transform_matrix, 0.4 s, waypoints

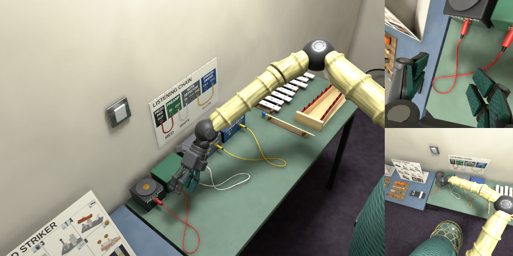R 749 189 131, 2 64 -77, 0 -77 -64, 75. Camera 143 692 1133, 53 -52 -67, -75 -66 -9
matrix: 1.000 -0.004 0.025 0.749 -0.019 -0.768 0.640 0.189 0.016 -0.641 -0.768 0.131; gripper: 0.075

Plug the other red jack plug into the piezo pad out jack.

matrix: 1.000 -0.004 0.013 0.722 -0.012 -0.770 0.638 0.179 0.008 -0.638 -0.770 0.159
